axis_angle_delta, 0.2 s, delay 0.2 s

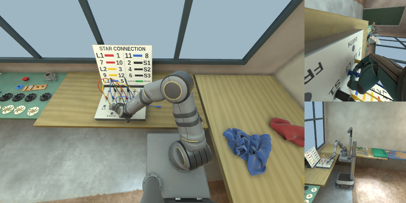R 375 399 51, 72 -2 -70, 2 100 0, 4, tips 15 26 90, 15 48 94, 6 37 53. Base. Head 0 57. Camera 9 160 664, 54 0 -84, 0 -100 0

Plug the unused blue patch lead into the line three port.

position: -0.5 0.0 0.5; rotation: -0.82 0.50 0.27 0.1; gripper: 1.4; thumb: 0.0 -0.5 0.0; index: -0.1 1.0 -0.2; middle: 0.0 -0.1 0.4
base: 0.0 0.0 0.0
head: -0.1 0.0
